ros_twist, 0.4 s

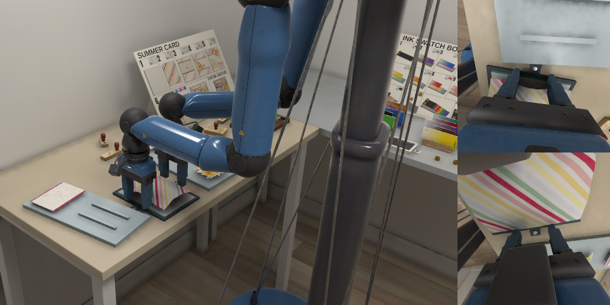R 367 36 27, 0 0 -100, 97 -24 0, 56. L 400 170 28, 0 0 -100, 97 -23 0, 56. Base. Camera -244 1160 810, 32 -82 -48, -92 -39 5

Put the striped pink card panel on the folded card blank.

right_twist: {linear: {x: -0.008, y: -0.003, z: -0.019}, angular: {x: 0.00, y: 0.00, z: 0.00}}
right_gripper: {position: 0.056}
left_twist: {linear: {x: -0.005, y: 0.004, z: -0.020}, angular: {x: 0.00, y: 0.00, z: 0.00}}
left_gripper: {position: 0.056}
cmd_vel: {linear: {x: 0.000, y: 0.000}, angular: {z: 0.000}}
